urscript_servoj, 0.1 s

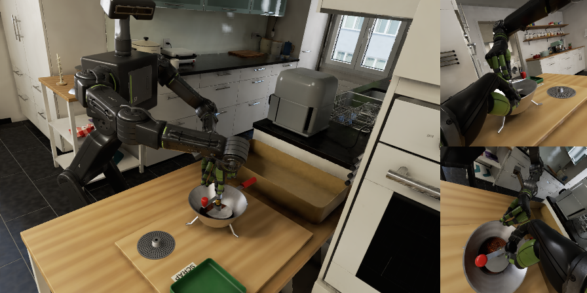R joints 85 32 -86 42 122 -97 -102, 557 -254 977, -1 0 -100, -39 92 0, 23, tips 16 28 124, 24 66 125, 7 66 125, -10 43 56, -22 42 51. L joints 53 15 -79 86 27 -10 52, 481 -186 930, 7 -72 -69, -62 51 -59, 0, tips 15 -43 123, 24 -49 124, 6 -53 124, -10 -43 56, -22 -42 51. Torso joints 449. Base. Camera 766 -1016 1527, -25 86 -45, 94 33 10
servoj([1.4863, 0.5619, -1.4974, 0.7259, 2.1325, -1.6912, -1.7773]) # right
rq_move(193) # right
set_thumb([0.016, 0.028, 0.124]) # right
set_index([0.024, 0.066, 0.125]) # right
set_middle([0.007, 0.066, 0.125]) # right
set_ring([-0.010, 0.043, 0.056]) # right
set_little([-0.022, 0.042, 0.051]) # right
servoj([0.9184, 0.2594, -1.3774, 1.5076, 0.4784, -0.1792, 0.9094]) # left
rq_move(255) # left
set_thumb([0.015, -0.043, 0.123]) # left
set_index([0.024, -0.049, 0.124]) # left
set_middle([0.006, -0.053, 0.124]) # left
set_ring([-0.010, -0.043, 0.056]) # left
set_little([-0.022, -0.042, 0.051]) # left
set_torso([0.449])
set_base([0.000, 0.000, 0.0000])

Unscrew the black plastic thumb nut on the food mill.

servoj([1.4890, 0.5582, -1.5005, 0.7225, 2.1293, -1.6912, -1.7746]) # right
rq_move(233) # right
set_thumb([0.016, 0.043, 0.120]) # right
set_index([0.023, 0.060, 0.124]) # right
set_middle([0.006, 0.059, 0.123]) # right
set_little([-0.021, 0.042, 0.051]) # right
servoj([0.9174, 0.2579, -1.3780, 1.5048, 0.4779, -0.1860, 0.9092]) # left
set_thumb([0.019, -0.071, 0.108]) # left
set_index([0.020, -0.041, 0.121]) # left
set_middle([0.004, -0.032, 0.109]) # left
set_ring([-0.011, -0.043, 0.056]) # left
set_little([-0.021, -0.041, 0.052]) # left
set_base([0.000, 0.000, 0.0002])
